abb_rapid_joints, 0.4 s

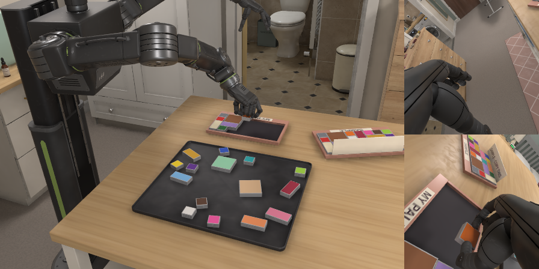R joints 101 6 -119 89 -117 70 -72, 562 16 903, 0 -1 -100, 96 -27 0, 14, tips 15 21 91, 14 57 92, 5 38 53, -8 36 47, -18 34 44. L joints 125 69 -113 105 76 -72 49, 539 359 1091, 0 0 -100, -98 -20 0, 81, tips 13 10 103, 18 -89 104, 3 -90 105, -11 -90 102, -24 -88 86. Torso joints 701. Base. Camera 704 -1089 1496, -22 83 -50, 97 23 -5
T_ROB_R: MoveAbsJ [101.3,6.5,-119.4,88.9,-116.6,69.9,-71.8], vmax, fine, tool0;
T_ROB_R: g_MoveTo 13.6;
T_ROB_R: Set_thumb [14.6,21.1,90.6];
T_ROB_R: Set_index [14.3,56.6,91.6];
T_ROB_R: Set_middle [5.2,38.0,53.0];
T_ROB_R: Set_ring [-8.3,35.5,47.3];
T_ROB_R: Set_little [-18.0,33.8,43.5];
T_ROB_L: MoveAbsJ [124.7,69.2,-112.5,105.3,76.5,-71.5,49.0], vmax, fine, tool0;
T_ROB_L: g_MoveTo 80.6;
T_ROB_L: Set_thumb [12.7,10.3,103.3];
T_ROB_L: Set_index [17.7,-89.0,104.3];
T_ROB_L: Set_middle [3.3,-89.5,105.2];
T_ROB_L: Set_ring [-10.5,-90.1,102.1];
T_ROB_L: Set_little [-23.7,-87.9,85.7];
Set_torso [701.4];
Set_base [0.0,0.0,0.0];

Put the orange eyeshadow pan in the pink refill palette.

T_ROB_R: MoveAbsJ [96.2,-1.3,-118.0,81.6,-119.3,68.7,-73.6], vmax, fine, tool0;
T_ROB_R: g_MoveTo 0.0;
T_ROB_R: Set_thumb [14.6,27.5,88.2];
T_ROB_R: Set_index [15.6,49.3,88.3];
T_ROB_R: Set_middle [5.2,38.0,52.9];
T_ROB_R: Set_ring [-8.3,35.7,47.0];
T_ROB_R: Set_little [-17.7,33.8,43.6];
T_ROB_L: MoveAbsJ [124.5,69.3,-112.6,105.5,76.2,-71.3,49.2], vmax, fine, tool0;
Set_torso [704.0];
Set_base [-0.2,0.1,0.0];
